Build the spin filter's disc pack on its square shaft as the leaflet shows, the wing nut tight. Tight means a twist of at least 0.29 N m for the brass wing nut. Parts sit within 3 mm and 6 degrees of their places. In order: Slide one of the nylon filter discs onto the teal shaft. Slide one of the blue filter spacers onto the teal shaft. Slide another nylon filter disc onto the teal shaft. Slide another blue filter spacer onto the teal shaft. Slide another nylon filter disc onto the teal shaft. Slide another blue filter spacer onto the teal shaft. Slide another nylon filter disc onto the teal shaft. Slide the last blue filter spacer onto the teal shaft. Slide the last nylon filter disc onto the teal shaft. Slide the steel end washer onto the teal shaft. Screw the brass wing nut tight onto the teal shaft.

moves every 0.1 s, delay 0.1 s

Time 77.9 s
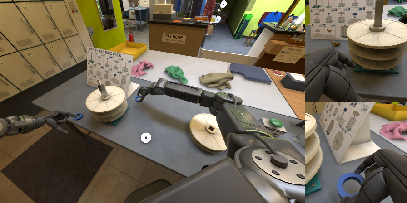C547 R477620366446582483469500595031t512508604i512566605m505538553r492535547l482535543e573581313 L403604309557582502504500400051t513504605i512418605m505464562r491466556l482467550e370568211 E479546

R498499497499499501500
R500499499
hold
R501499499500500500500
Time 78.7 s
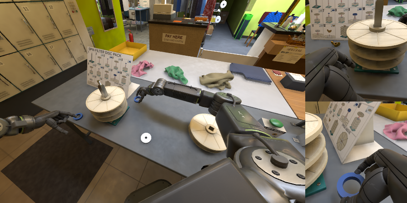C547 R476620365446582481468500595031t512508604i512566605m505538553r492535547l482535543e573581313 L403604309557582502504500400051t513504605i512418605m505464562r491466556l482467550e370568211 E479546

R501478499e499479501 L501478499e500479502
R501472499e499475501 L501473499e500476502
R501468499e499473501 L501468499e500474502
R501469500e499473501 L501469499e500474502
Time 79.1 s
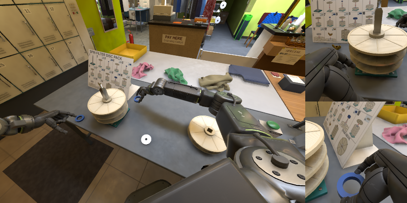C547 R476619365446582481468500595031t512508604i512566605m505538553r492535547l482535543e573582313 L403603309557582502504500400051t513504605i512418605m505464562r491466556l482467550e370568211 E479546

R501472500e498474500 L501472499e500475502
R501472499e498473500 L501472499e500474502
R500471499e498472500 L501471499e500472502
R500470499e499471501 L501470499e500471502
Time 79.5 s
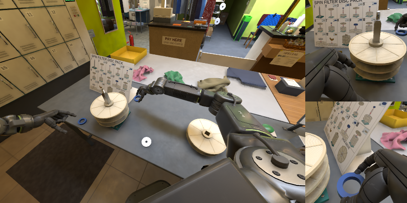C547 R476618365446582481468500595031t512508604i512566605m505538553r492535547l482535543e573582313 L403603309557582502504500400051t513504605i512418605m505464562r491466556l482467550e370568211 E479546

R501471499e499473501 L501471499e500473502
R501473499e499474501 L501472499e500475502
R501475499e499475500 L501475499e500477502
R501474499e498474500 L501474499e500476502
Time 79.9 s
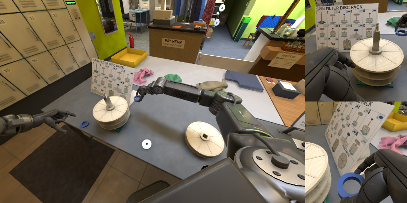C547 R476618365446582481468500595031t512508604i512566605m505538553r492535547l482535543e573581313 L403602309557582502504500400051t513504605i512418605m505464562r491466556l482467550e370567211 E479546

R501472499e498473500 L501473499e500474503
R501470499e499472500 L501470500e500472503
R501472499e498472500 L501472499e500472503
R501471499e498471500 L501471499e500472502
